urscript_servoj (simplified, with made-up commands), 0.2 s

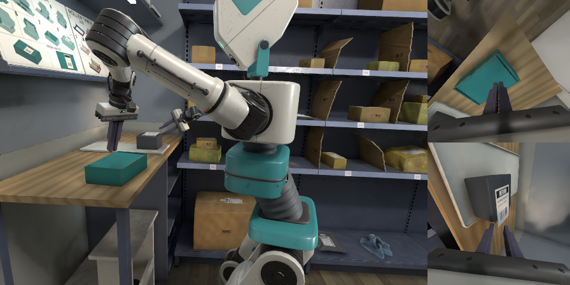R joints 105 64 -121 92 -143 30 -19, 689 -426 96, 86 -7 -51, 50 -4 86, 27. L joints 124 33 -121 99 103 -61 43, 547 137 128, 33 -10 -94, 30 96 0, 4. Torso joints 312. Base. Camera -68 782 339, 33 -92 -21, -94 -34 4
right: servoj([1.8316, 1.1166, -2.1113, 1.6011, -2.4908, 0.5175, -0.3251])
right: rq_move(201)
left: servoj([2.1699, 0.5700, -2.1043, 1.7233, 1.7992, -1.0712, 0.7501])
left: rq_move(248)
set_torso([0.312])
set_base([0.000, 0.000, 0.0000])

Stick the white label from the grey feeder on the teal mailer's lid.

right: servoj([1.8355, 1.1126, -2.1156, 1.5927, -2.4810, 0.5088, -0.3356])
left: servoj([2.1700, 0.5688, -2.1032, 1.7208, 1.8013, -1.0728, 0.7484])
left: rq_move(241)
set_base([0.000, 0.000, -0.0002])
